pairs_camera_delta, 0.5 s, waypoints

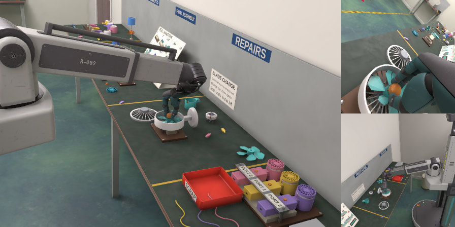R -3 2 1417, -5 90 44, -63 -37 68, 17, tips 15 32 121, 24 63 123, 7 64 123, -8 28 65, -17 31 57. Base. Camera 712, 7 -90 -44

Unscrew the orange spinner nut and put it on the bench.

position x=+1 y=-2 z=+0 rotation rx=+3.7 ry=-56.3 rz=-27.0 grip=-15 thumb thumb_x=+1 thumb_y=+11 thumb_z=-4 index index_x=-1 index_y=-6 index_z=-1 middle middle_x=+0 middle_y=-7 middle_z=-2 ring ring_x=+0 ring_y=+0 ring_z=-2 little little_x=+1 little_y=+0 little_z=+1 | base forward=+0 left=+0 turn_left=+0.0
